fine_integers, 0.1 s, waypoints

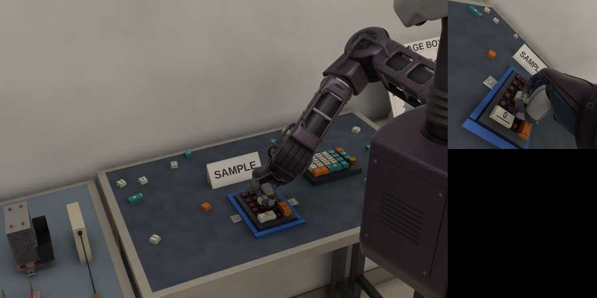R 460 -36 36, 3 -1 -100, 96 -26 4, 6, tips 14 25 90, 15 51 92, 5 36 57, -8 34 51, -18 34 46. Base. Camera -265 585 758, 69 -50 -52, -60 -80 -4
46014,-3644,3568,24706,18925,328,589,1443,2534,9034,1488,5122,9195,536,3644,5703,-816,3446,5095,-1772,3370,4604,0,0,0

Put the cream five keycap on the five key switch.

45837,-3568,3358,24699,18929,321,0,1460,2828,8923,1576,4925,9084,532,3644,5749,-823,3456,5080,-1743,3375,4605,7,11,4
